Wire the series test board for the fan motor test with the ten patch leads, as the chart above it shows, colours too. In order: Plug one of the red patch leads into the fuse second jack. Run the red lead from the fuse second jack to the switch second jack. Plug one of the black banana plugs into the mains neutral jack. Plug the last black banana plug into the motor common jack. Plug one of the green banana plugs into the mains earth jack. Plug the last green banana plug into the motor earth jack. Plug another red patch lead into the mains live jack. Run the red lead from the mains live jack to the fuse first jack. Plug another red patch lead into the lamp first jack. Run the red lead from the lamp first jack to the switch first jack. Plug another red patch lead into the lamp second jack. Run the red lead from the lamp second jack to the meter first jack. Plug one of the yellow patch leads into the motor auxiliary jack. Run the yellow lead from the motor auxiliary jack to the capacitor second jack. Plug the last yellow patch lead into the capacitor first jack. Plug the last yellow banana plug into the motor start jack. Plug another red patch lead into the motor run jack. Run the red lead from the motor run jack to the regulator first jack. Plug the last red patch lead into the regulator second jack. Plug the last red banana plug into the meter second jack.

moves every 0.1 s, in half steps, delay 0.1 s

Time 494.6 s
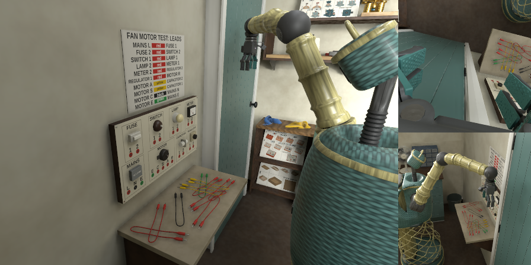C520 R573531604499600500449500414112e586483483

hold
R499500499
R497504497
R496514496497504500500e504500504
R493522493494506500500e509498508
R490530493492506500500e510498510
R486540489490508499500e510498512
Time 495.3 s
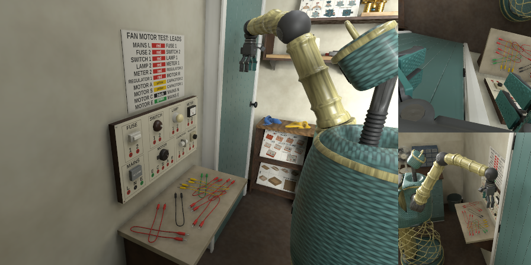C520 R572534603499600498447498416112e587483484

R480548484489512498500e513498512
R475552480486512498500e517498514
R472556474486514498500e519498518
R471564470484514496500e522498518
R465566461483514495500e525498520
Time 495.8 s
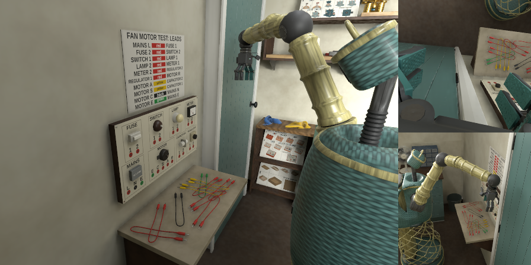C520 R566548598500599487438490422112e591483488

R460568454483516492500e526498522
R457566446483516492500e529498522
R454564438483514489500e532498525
R454560429484514488500e533498526
R452556422484514488500e536498526
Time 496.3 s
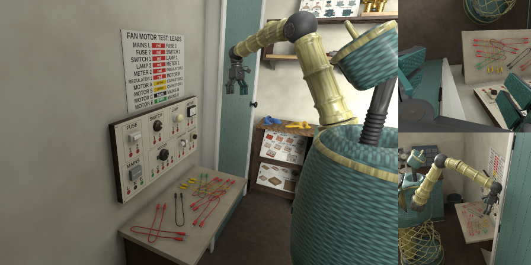C520 R556565587504596472427484433112e597482493

R451550412485512486500e538500527
R451542407490510485500e540500527
R452534400492510485500e540500527
R496502496500500500500
hold
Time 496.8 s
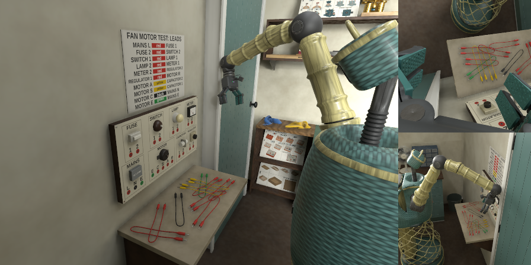C520 R547575572510592462420485442112e603482497

hold
hold
hold
R519500482
R540500461
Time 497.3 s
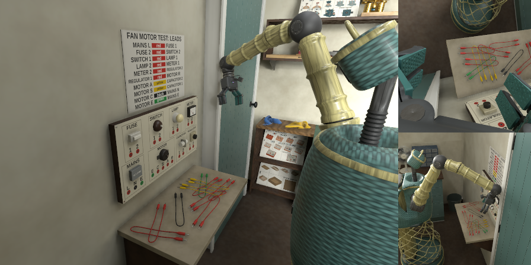C520 R547576571510592462420485442112e603482497

R559496437
R569494427
R573496423
R570500429499500499500e517472415
R559500440e479482409
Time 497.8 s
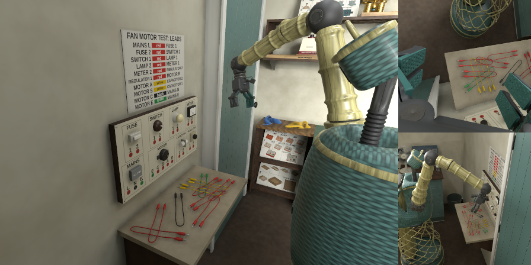C520 R562576555510592462420485442112e615474483

R537498455e470490427
R519498477e479496461
hold
hold
hold
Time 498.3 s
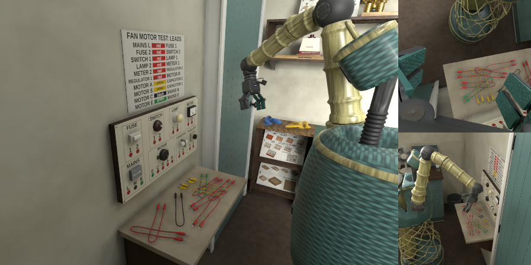C520 R572576546510592462420485442112e612471468

R498498496
hold
R501498499
R500498497
hold
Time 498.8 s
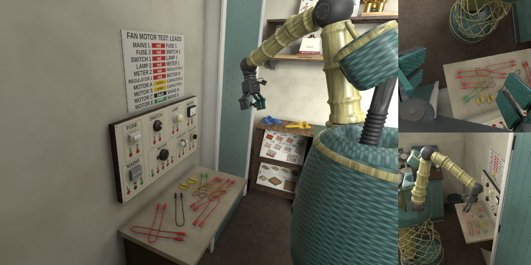C520 R572576546510592462420485442112e612471468

hold
hold
hold
hold
R497500497
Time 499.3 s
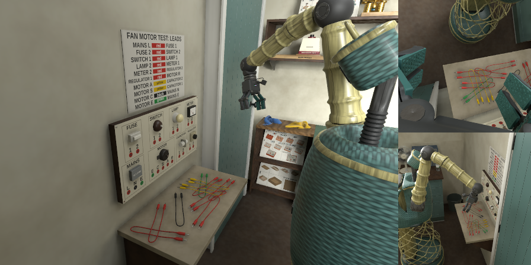C520 R572576545510592462420485442112e612471468

R491504495501500496500e500500506
R486508492501498493500e502500510
R483512489503496491500e500502511
R476514485504496490500e502502513
R470516483504494487500e503504517
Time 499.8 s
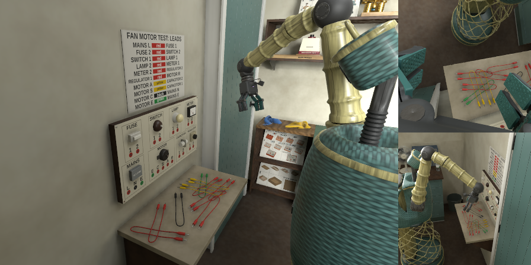C520 R569577544515592463420489440112e612471469

R465516478507492487500e505504521
R460516476510492487500e505504521
R455514472510492487500e505504524
R450514469512492487500e507506528
R445514468517490488500e509504528
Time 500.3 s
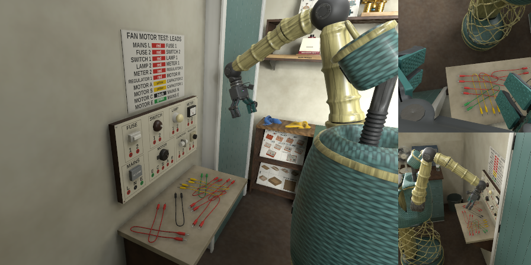C520 R559582538529591470424503435112e612472475

R441510464518490492500e511504529
R439508457520490497500e514506532
R439508448518490501500e515508536
R443508438516492504500e520510543
R450508428511496505500e524512550
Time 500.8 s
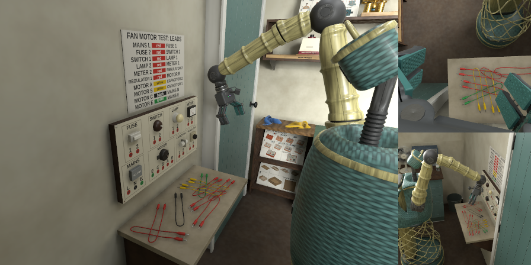C520 R543585526538592490431520430112e614474483

R459506418509496508500e529514557
R469504410505498510500e534516560
R479500406503500511500e536520564
R487494406502502513500e540524565
R493486411500502514500e540524562
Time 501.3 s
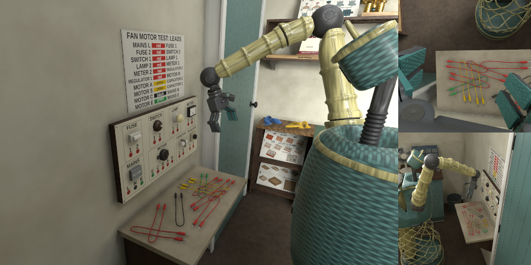C520 R532586504532595499432522430112e621477497

R499480417501502517500e539526561
R503476423501502517500e539526558
R506474429499504516500e534526554
R509474437498504517500e531526549
R510472446498504517500e532524544
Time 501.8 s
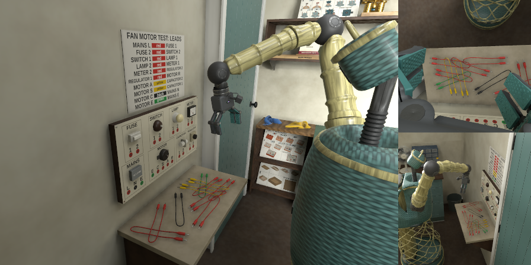C520 R532580482518598501428514432112e631484511

R513472454499504516500e527524539
R513474460499504513500e522522535
R510478466498504511500e519520529
R509482473499502510500e516516524
R509486481499502507500e513512518
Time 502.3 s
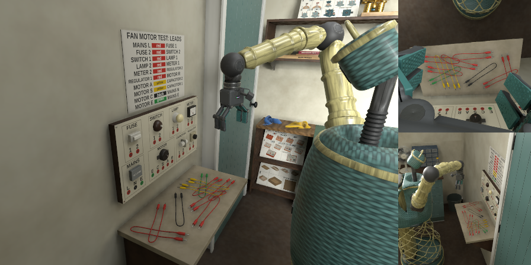C520 R535573470504600501424503435112e638489520

R507490487499502504500e507508513
R501496493
hold
hold
hold
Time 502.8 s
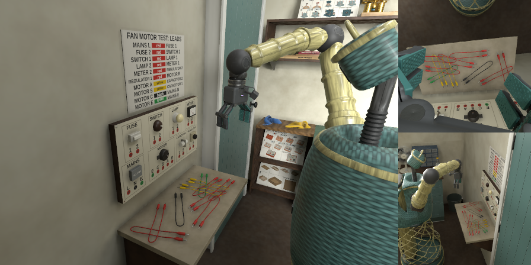C520 R536571467500600500423500436112e639491523

hold
hold
hold
R499500501
hold
R500500500
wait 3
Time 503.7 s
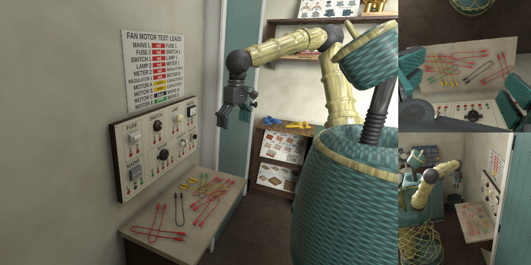C520 R536571467500600500423500436112e639491523

B500500505
B500500513
B500500521
B500500528
R499500499 B500500536
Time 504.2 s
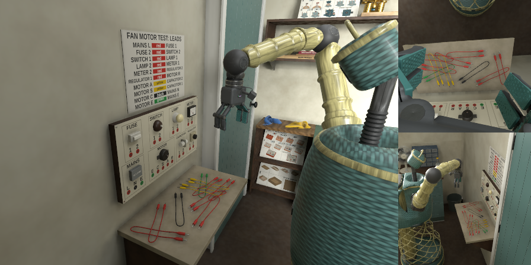C520 R533571464500600500425500433112e635491523

B500500543
R497500497 B500500550
R498500496500498500500 B500500556
B500500562
B500500567
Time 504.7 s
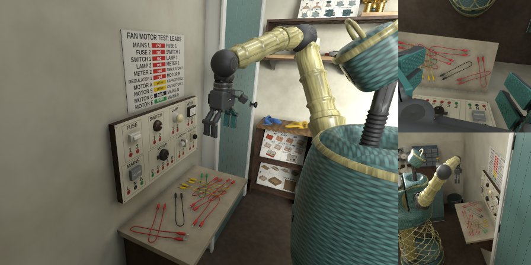C520 R522571446500600500438500421112e611491522

B500500572
B500500575
B500500578
B500500580
B500500582
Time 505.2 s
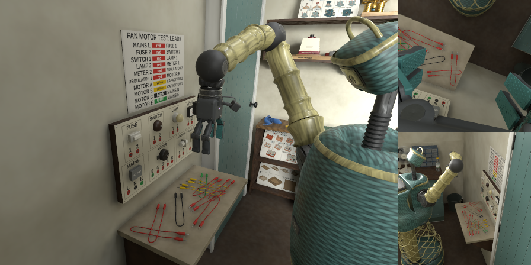C520 R509571412500600500465500406112e576491513

B500500583
B500500582
B500500582
B500500581
B500500578
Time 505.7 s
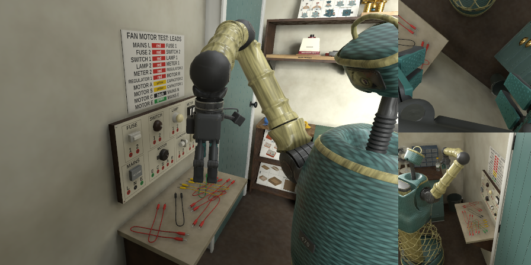C520 R508571375500600500496500400112e540491491

B500500576
B500500571
B500500567
B500500562
B500500556
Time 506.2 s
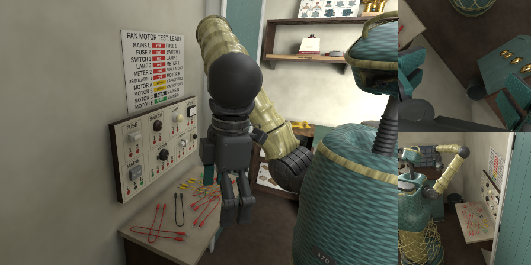C520 R517571343500600500523500403112e515491463

B500500550
B500500543
B500500536
R499500501 B500500529
B500500521
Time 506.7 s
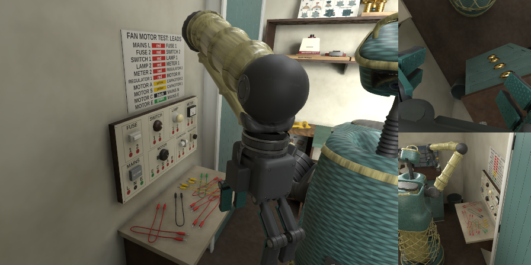C520 R525571326500600500538500408112e503491442

B500500513
R500498503
B495500501
B485500500
B475500500
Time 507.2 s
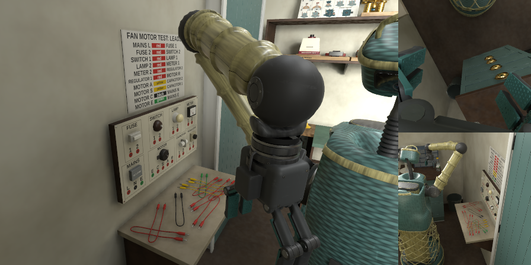C520 R528571323500600500542500409112e502491437

B466500500
B457500500
B449500500
B443500501
B438500501
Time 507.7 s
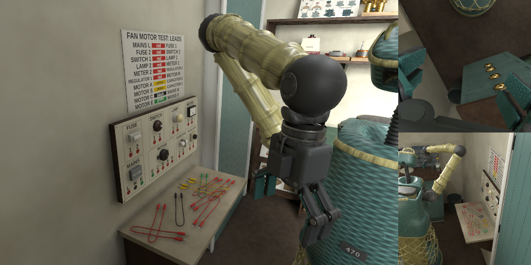C520 R543571336500600500542500409112e516491451

B434500501
B433500501
B432500501
B435500501
R501500499500502500500 B438500501
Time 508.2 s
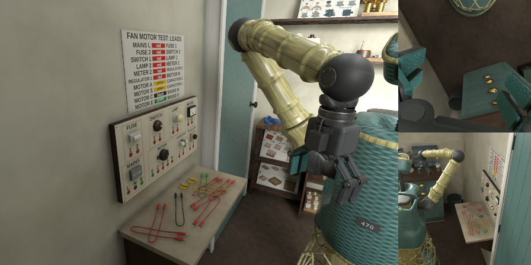C520 R569571361500600500543500410112e541491476

B443500501
B450500501
B458500500
B467500500
B478500500
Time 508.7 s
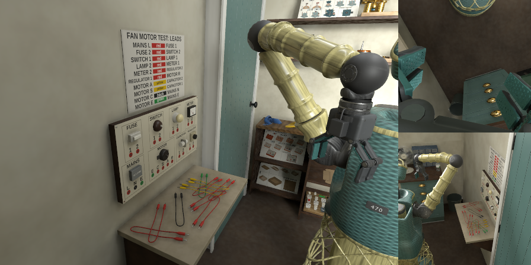C520 R590571381500600500542500409112e562491495

B488500500
B496500498
B500500491
B501500480
B501500470
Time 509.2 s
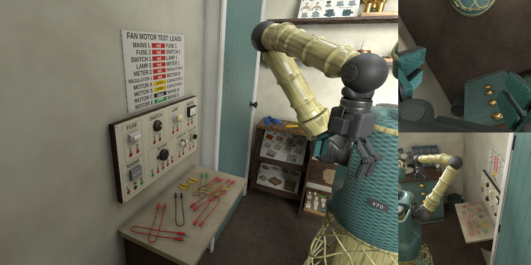C520 R593571387500600500541500409112e567491501

R500500503 B500500461
R499500501 B500500452
B501500444
B501500437
B500500431
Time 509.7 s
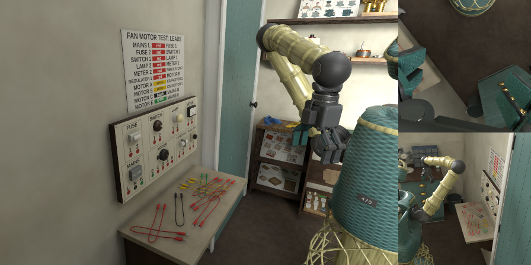C520 R583571406500600500524500403112e576491521

B500500426
B500500423
R500500500 B500500420
B500500420
B500500421
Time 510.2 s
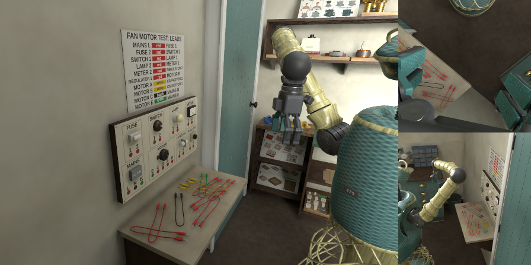C520 R574571439500600500495500400112e600491550

B500500422
B500500425
B500500430
B500500437
B500500443
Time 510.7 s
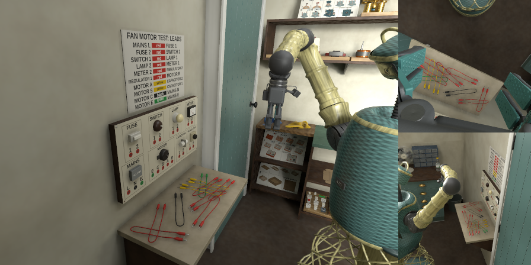C520 R575571473500600500468500405112e631491573

R500500497 B500500451
B500500460
B500500469
B500500479
R498500496 B500500489
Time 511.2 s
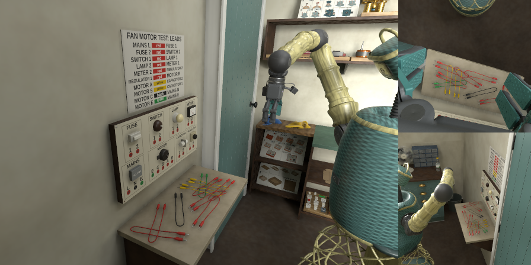C520 R579571491500600500453500412112e653491582

hold
hold
hold
hold
hold
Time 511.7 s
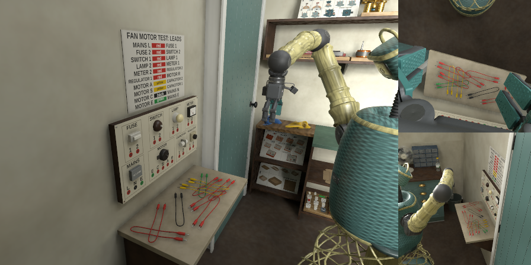C520 R580571492500600500452500412112e655491582

R499510499e500510500
R500526500e500526500
R500540500e500538500
R500548500e499542499
R501550499e497542500
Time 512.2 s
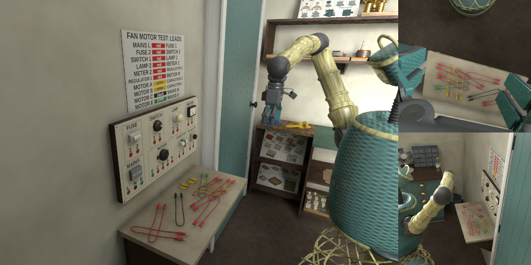C520 R579578492500600500452500412112e655495582

R501544499e500540500
R500538500e501540501
R500540500e500542500
R500540500e500542500
R500536500e503542500
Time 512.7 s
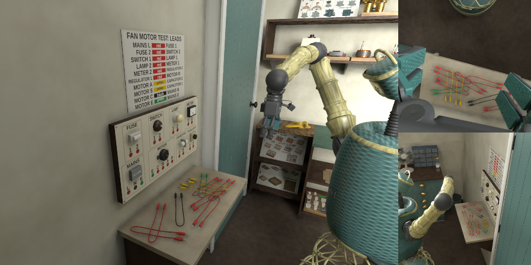C520 R579588492500600500452500412112e655507582

R501524499e504536501
hold
hold
hold
hold
